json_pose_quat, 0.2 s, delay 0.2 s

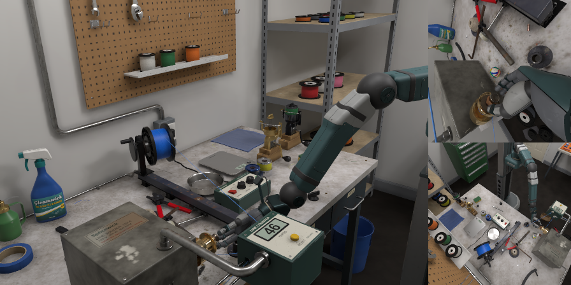R 717 -429 921, 98 -22 0, -11 -51 -86, 37, tips 15 20 124, 21 72 125, 4 72 125. Base. Camera 1354 160 1546, -68 -63 -37, -67 74 -3
{"arm": {"position": [0.717, -0.429, 0.921], "rotation": [0.278, -0.574, 0.412, -0.651], "gripper": 0.037, "thumb": [0.015, 0.020, 0.124], "index": [0.021, 0.072, 0.125], "middle": [0.004, 0.072, 0.125]}, "base": [0.000, 0.000, 0.000]}

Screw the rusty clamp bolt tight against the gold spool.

{"arm": {"position": [0.699, -0.429, 0.921], "rotation": [0.271, -0.577, 0.408, -0.654], "gripper": 0.035, "thumb": [0.015, 0.022, 0.124]}, "base": [0.000, 0.000, -0.001]}
